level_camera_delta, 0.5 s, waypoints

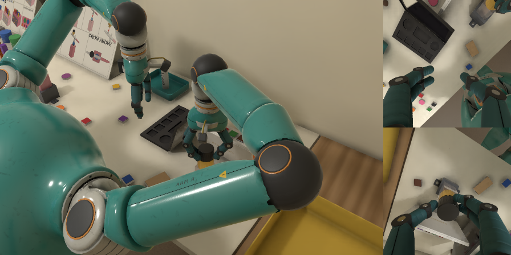R 31 602 581, -1 100 -1, -99 -1 13, 32, tips 0 -26 145, 12 19 145, -12 27 147. L -135 543 705, 1 100 1, -4 1 -100, 50, tips 0 34 146, 12 -33 147, -12 -33 146. Base. Camera 731, -1 66 75, 100 1 0

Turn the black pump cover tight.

R501471500500500500550t500477501i500531501m500521500 L500500500500500500501t500500500i500500500m500500500 B500500500
